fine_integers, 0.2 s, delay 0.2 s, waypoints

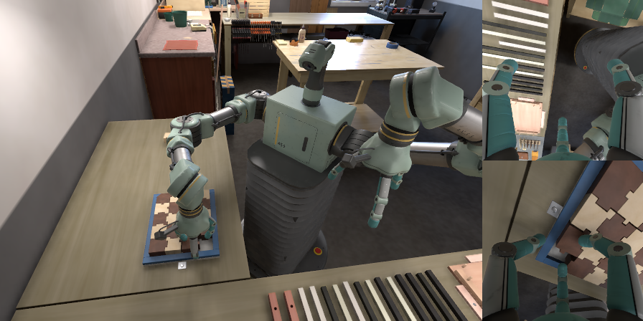R 577 -6 50, 1 -1 -100, -64 -77 0, 60, tips 0 -39 147, 31 18 144, -34 19 147. L 317 312 291, 0 0 -100, 0 -100 0, 142, tips 0 82 147, 71 -41 147, -71 -41 147. Base. Camera 802 347 703, -58 -49 -64, -66 75 3
57749,-560,5041,29461,-10645,231,6035,0,-3884,14679,3143,1839,14440,-3419,1932,14660,31665,31188,29054,31410,13,-21,14210,0,8200,14657,7107,-4109,14652,-7107,-4107,14653,0,0,0

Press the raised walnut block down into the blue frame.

57701,-626,5444,29507,-10804,-96,6382,0,-3963,14674,3743,2138,14959,-3404,1910,14661,31768,31137,29049,31420,14,-15,14210,0,8202,14656,7107,-4109,14652,-7107,-4107,14653,-39,-46,-3
